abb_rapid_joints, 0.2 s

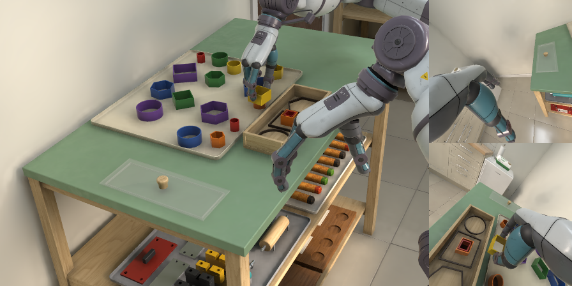R joints 128 57 -78 117 97 -64 -2, 669 -123 100, 2 0 -100, 46 89 1, 25, tips 21 27 153, 22 89 154, 9 56 78. L joints 122 95 -41 135 90 -102 57, 469 442 256, 0 0 -100, -94 -35 0, 119, tips 22 14 152, 30 -130 154, 6 -130 154. Torso joints 269. Base. Camera 435 1254 843, 22 -81 -54, -97 -22 -6
T_ROB_R: MoveAbsJ [128.4,57.3,-78.2,117.3,97.4,-63.9,-2.4], vmax, fine, tool0;
T_ROB_R: g_MoveTo 24.7;
T_ROB_R: Set_thumb [21.1,27.1,153.2];
T_ROB_R: Set_index [22.1,88.6,154.5];
T_ROB_R: Set_middle [8.7,55.8,78.2];
T_ROB_L: MoveAbsJ [121.7,94.7,-40.7,135.0,89.5,-102.2,57.3], vmax, fine, tool0;
T_ROB_L: g_MoveTo 119.0;
T_ROB_L: Set_thumb [21.5,13.7,151.9];
T_ROB_L: Set_index [29.9,-129.7,153.6];
T_ROB_L: Set_middle [5.8,-130.2,154.5];
Set_torso [268.8];
Set_base [0.0,0.0,0.0];

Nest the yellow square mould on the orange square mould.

T_ROB_R: MoveAbsJ [127.1,59.0,-76.9,122.4,100.6,-64.1,-6.1], vmax, fine, tool0;
T_ROB_R: g_MoveTo 9.3;
T_ROB_R: Set_thumb [21.5,37.0,151.1];
T_ROB_R: Set_index [23.0,78.9,152.8];
T_ROB_R: Set_middle [8.8,55.8,78.1];
T_ROB_L: MoveAbsJ [121.8,94.6,-40.7,135.0,89.5,-102.3,57.3], vmax, fine, tool0;
Set_base [-0.1,0.0,0.0];
